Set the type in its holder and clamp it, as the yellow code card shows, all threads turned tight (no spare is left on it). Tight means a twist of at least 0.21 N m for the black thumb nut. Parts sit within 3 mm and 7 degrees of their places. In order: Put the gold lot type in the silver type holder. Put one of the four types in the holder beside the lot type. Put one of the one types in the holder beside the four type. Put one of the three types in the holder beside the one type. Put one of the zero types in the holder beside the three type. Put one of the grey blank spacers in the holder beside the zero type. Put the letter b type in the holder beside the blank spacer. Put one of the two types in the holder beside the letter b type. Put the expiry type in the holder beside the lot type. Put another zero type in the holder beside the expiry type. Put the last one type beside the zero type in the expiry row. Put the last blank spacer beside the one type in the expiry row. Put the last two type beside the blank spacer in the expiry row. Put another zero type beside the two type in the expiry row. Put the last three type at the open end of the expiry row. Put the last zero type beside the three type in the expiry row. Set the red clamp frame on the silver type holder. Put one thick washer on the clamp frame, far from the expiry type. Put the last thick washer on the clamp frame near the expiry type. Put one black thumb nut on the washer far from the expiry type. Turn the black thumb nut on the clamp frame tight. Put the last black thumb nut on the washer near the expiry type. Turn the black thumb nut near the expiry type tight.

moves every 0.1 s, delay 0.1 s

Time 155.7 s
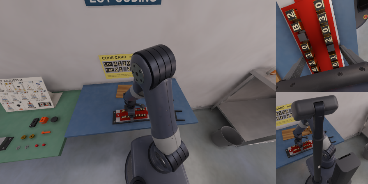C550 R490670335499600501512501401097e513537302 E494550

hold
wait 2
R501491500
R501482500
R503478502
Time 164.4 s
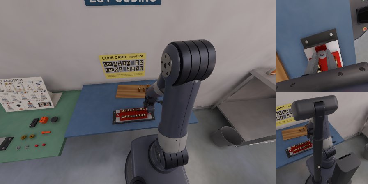C550 R524665338501600501512501401023e531532300 E494550

hold
hold
hold
R501500500
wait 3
R501503499
R501507499
R501508499
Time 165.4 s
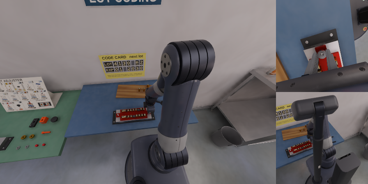C550 R524666338501600501512501401023e531532301 E494550

R500505500
R500503500
hold
hold
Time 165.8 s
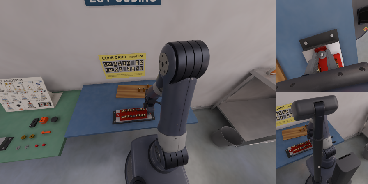C550 R524668338501600501512501401023e531533303 E494550

R501500499500500500510
R501500499500500500509
hold
hold
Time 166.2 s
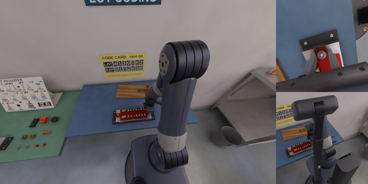C550 R524668338501600501512501401032e531533303 E494550

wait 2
R500492500
R501484501
R503482505
R505484511500500500506
R511489527
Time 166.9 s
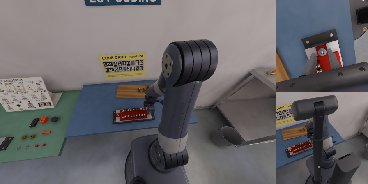C550 R524663339501600501512501401032e532531298 E494550

R517493542
R521496550
R522496553
R522497553
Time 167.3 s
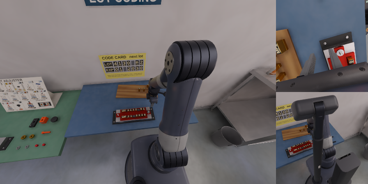C550 R531659355501600500511500401038e535534305 E494550

R522497554
R522498555500500501500
R522500553
R522502554
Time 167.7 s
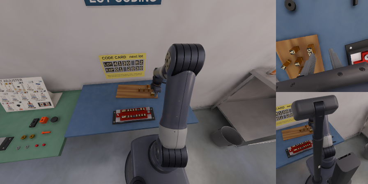C550 R540658379500600500511500401038e539542318 E494550

R522502553
R522503553
R522504553
R521505551
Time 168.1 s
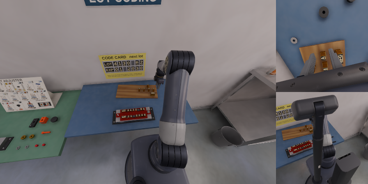C550 R549659402500600499511499401038e544555332 E494550

R519505545
R512508531
R507513517
R503516507
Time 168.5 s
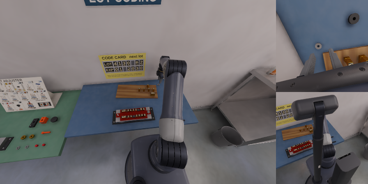C550 R557662421500600499511499401038e548571344 E494550

R501517502
R500511499
hold
hold
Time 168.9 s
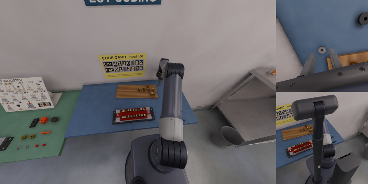C550 R557669423500600500511500401038e548576347 E494550

hold
R500509500
R500518500
R500519499
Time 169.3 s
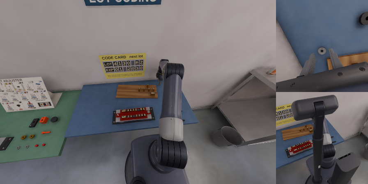C550 R558672423500600500511500401038e548577347 E494550

R500512499
R500507499
hold
R500500499
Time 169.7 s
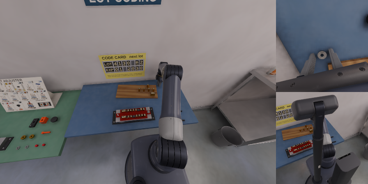C550 R557677423500600500511500401038e548580348 E494550

hold
R500500499500500500462
hold
hold
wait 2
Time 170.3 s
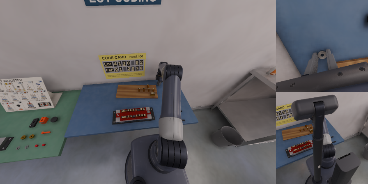C550 R557677423500600500511500401023e548580348 E494550

hold
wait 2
R500490499
R500480499
R500469500
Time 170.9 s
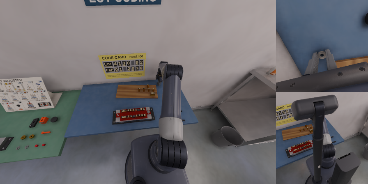C550 R557676423500600500511500401022e548579348 E494550

R500465499
R495471494
R488482488
R475490476
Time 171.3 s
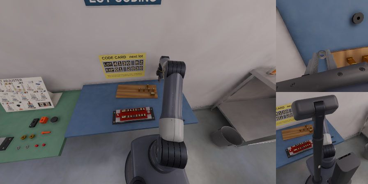C550 R556662422500600500511500401022e547572345 E494550

R464493464
R457494457
R454495455
R455496456
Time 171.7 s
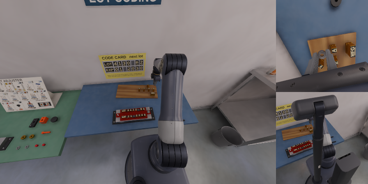C550 R540659406500600501511501401022e540558336 E494550

R455496455
R455496455
R456497456
R455498455
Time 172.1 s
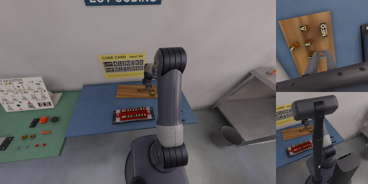C550 R520658387500600501511501401022e531547324 E494550

R456499456
R455500456
R456500456
R455501455
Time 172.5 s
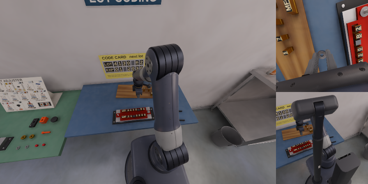C550 R501658368500600501511501401022e522540313 E494550

R455501456
R456502456499500500500
R455503456
R456504457
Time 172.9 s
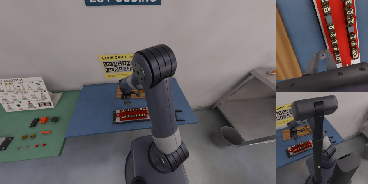C550 R483659351500600501511500401022e513537304 E494550

R458503459
R467503468
R479504479
R490502489
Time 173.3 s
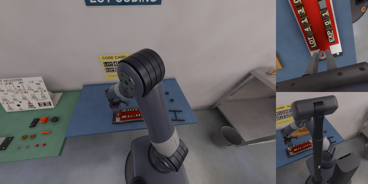C550 R465661333500600500512500401022e505537297 E494550

hold
hold
hold
hold
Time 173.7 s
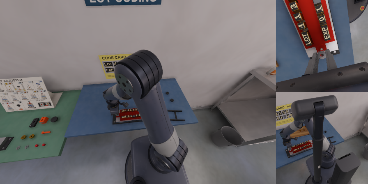C550 R463661331500600500511500401022e504538296 E494550

R501500500
R501502500501500499500
R501505500501500498500
R501506500501500498500
R501505500
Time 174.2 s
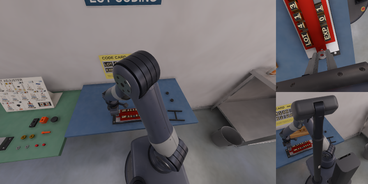C550 R463663331502600501511500401022e502538297 E494550

R501504499
R501504499
R501503500
hold
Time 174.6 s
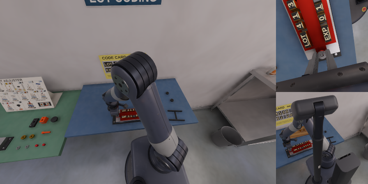C550 R463665331502600501512501401022e501539298 E494550

hold
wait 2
R501503499
R501507499
R501507500
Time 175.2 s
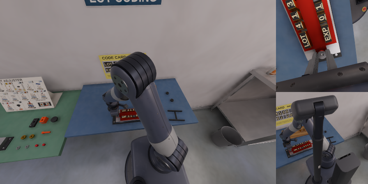C550 R463666331502600501511501401022e500540298 E494550

R502505500
R502503500
hold
R501502500
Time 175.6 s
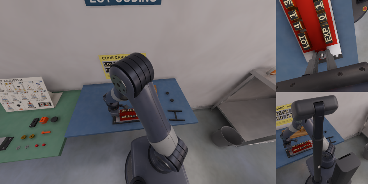C550 R463668331502600501511501401022e499541299 E494550

hold
hold
R501502500500500500510
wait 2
R502502498
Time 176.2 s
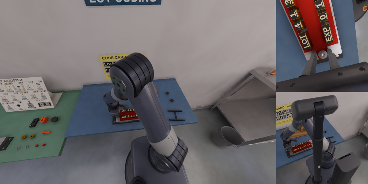C550 R463668332502600501511501401031e499541299 E494550

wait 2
R502494498
R503485499500499499500
R506481502500497500500
R512483506500493500512
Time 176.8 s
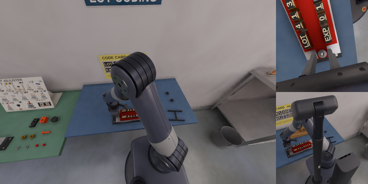C550 R464665331502600501512501401032e501539298 E494550

R528489515500484500500
R542493523499475500500
R552495528499469500500
R555496529500467500500
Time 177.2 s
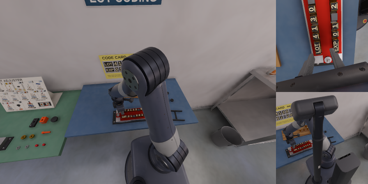C550 R475660338502600501534500406044e509536298 E494550

R557496530500466500500
R555496530499466500500
R555497530499466500500
R557499530500466500500
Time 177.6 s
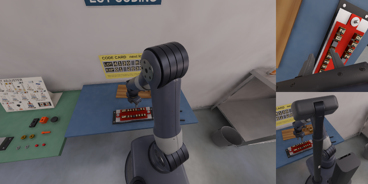C550 R498659351501600501575499434044e520535303 E494550

R556499530500466500500
R556499531500466500500
R556500531500466500500
R556502530500466500500
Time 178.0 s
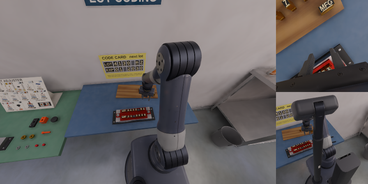C550 R522658364500600500598500479044e531536309 E494550

R556503530501466500500
R556503531501465500500
R556503531500466499500
R556504531500466499500
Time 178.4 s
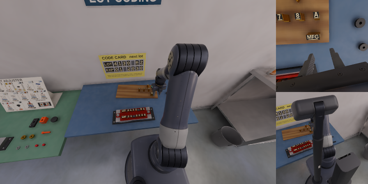C550 R546659377500600501595500530044e542541317 E494550

R554504530501467500500
R550505527501470500500
R535508519501478500500
R520512510500487500500
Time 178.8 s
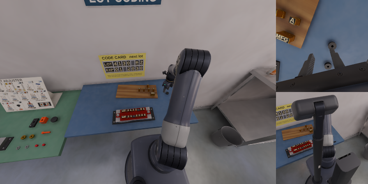C550 R569661390500600500571500571044e553550326 E494550

R508515504500494499500
R502516501
R499510499
hold
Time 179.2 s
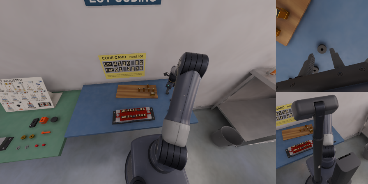C550 R574667393500600500562500579044e557555331 E494550

hold
hold
R501510500500493500500
R501519500501487500500
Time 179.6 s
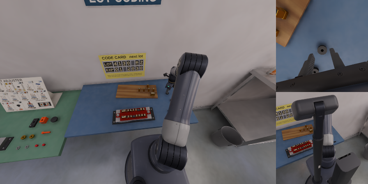C550 R574668393500600500562500579044e557555331 E494550

R501519499501491500500
R500513499500497500500
R500507499
hold
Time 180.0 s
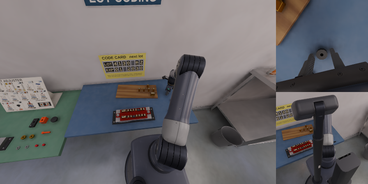C550 R574676393500600500552500586044e558559334 E494550

R500500499
R500500499500500500460
R500500499500500500460
R500499499500500500460
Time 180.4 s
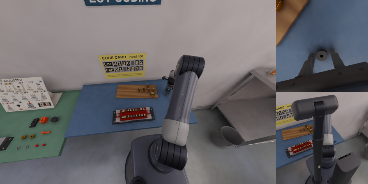C550 R574676393500600500552500586041e558560334 E494550

hold
hold
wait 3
R500490499
R500479499
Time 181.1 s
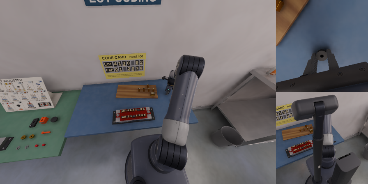C550 R574676393500600500552500586027e558560334 E494550

R500469499
R499466499500499501500
R495472495500494501500
R489481488500487500500
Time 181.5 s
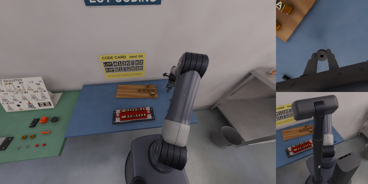C550 R574665393500600500551500586027e556554330 E494550

R477488474500473500500
R466491462501460500500
R460493457501454500500
R458494454500451500500
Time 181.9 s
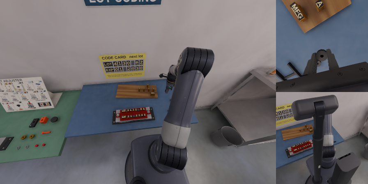C550 R565659383500600501516499599027e551545321 E494550

R458496454499451500500
R459499455500451500500
R459501455500450501500
R458502454499450501500
